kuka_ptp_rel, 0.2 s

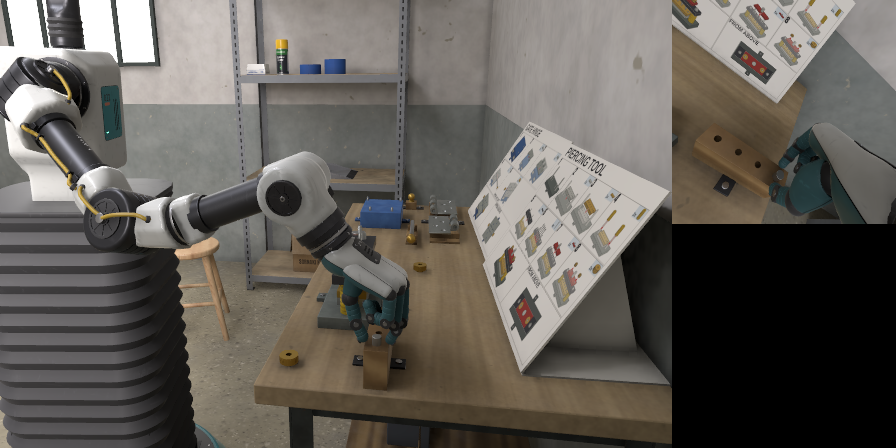R joints 46 32 65 27 -74 -5, 614 -499 74, 0 0 -100, 99 -15 0, 11, tips 15 28 124, 15 65 126, 6 44 74, -10 40 66, -22 39 60. Torso joints 333. Base. Camera 572 -1125 411, -2 96 -28, 100 2 -1

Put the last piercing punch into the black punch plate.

GRIP(3.2)
SET_thumb({thumb_x -0.1, thumb_y 2.5, thumb_z 0.0})
SET_index({index_x 0.7, index_y -3.9, index_z 0.1})
